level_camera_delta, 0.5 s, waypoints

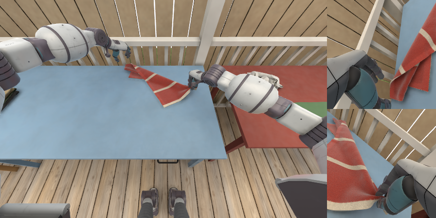R 191 629 575, -3 100 8, -24 -9 97, 0, tips 18 45 153, 30 64 155, 5 65 155. L -300 562 794, -19 94 29, -78 4 -63, 55, tips 21 -20 153, 30 -96 154, 6 -96 154. Base. Head 0 58. Camera 1503, 0 85 53, 100 0 0

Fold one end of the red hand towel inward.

R500500500500500500500t508537483i498476488m502486493 L528473421492468489499t500500500i500500500m500499500 B500500500 E500500
